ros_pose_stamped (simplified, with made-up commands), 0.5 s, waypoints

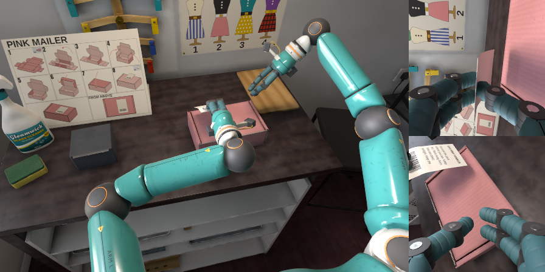R 640 -248 157, 7 66 -75, 77 -52 -38, 6, tips 0 -12 146, 12 11 146, -12 11 147. L 598 -82 167, 94 -17 -30, -29 4 -96, 0, tips 0 6 144, 12 -5 146, -12 -5 146. Base. Camera 113 152 662, 61 -26 -75, -38 -92 1
right_pose: {position: {x: 0.6397, y: -0.2483, z: 0.1567}, orientation: {x: -0.853, y: -0.385, z: -0.180, w: 0.304}}
right_gripper: {position: 0.0063}
right_thumb: {thumb_x: 0.0000, thumb_y: -0.0123, thumb_z: 0.1458}
right_index: {index_x: 0.0115, index_y: 0.0110, index_z: 0.1465}
right_middle: {middle_x: -0.0115, middle_y: 0.0111, middle_z: 0.1469}
left_pose: {position: {x: 0.5984, y: -0.0824, z: 0.1670}, orientation: {x: -0.520, y: 0.614, z: -0.459, w: 0.376}}
left_gripper: {position: 0.0000}
left_thumb: {thumb_x: 0.0000, thumb_y: 0.0060, thumb_z: 0.1441}
left_index: {index_x: 0.0115, index_y: -0.0055, index_z: 0.1458}
left_middle: {middle_x: -0.0115, middle_y: -0.0054, middle_z: 0.1458}
base: {forward: 0.0000, left: 0.0000, turn_left: 0.000}

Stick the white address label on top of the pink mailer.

right_pose: {position: {x: 0.6396, y: -0.2483, z: 0.1572}, orientation: {x: -0.852, y: -0.385, z: -0.180, w: 0.304}}
right_thumb: {thumb_x: 0.0000, thumb_y: -0.0125, thumb_z: 0.1452}
right_index: {index_x: 0.0115, index_y: 0.0114, index_z: 0.1465}
right_middle: {middle_x: -0.0115, middle_y: 0.0115, middle_z: 0.1465}
left_pose: {position: {x: 0.5986, y: -0.1607, z: 0.1529}, orientation: {x: -0.536, y: 0.632, z: -0.436, w: 0.351}}
left_thumb: {thumb_x: 0.0000, thumb_y: -0.0159, thumb_z: 0.1311}
left_index: {index_x: 0.0115, index_y: 0.0125, index_z: 0.1362}
left_middle: {middle_x: -0.0115, middle_y: 0.0128, middle_z: 0.1360}
base: {forward: 0.0001, left: 0.0000, turn_left: 0.000}
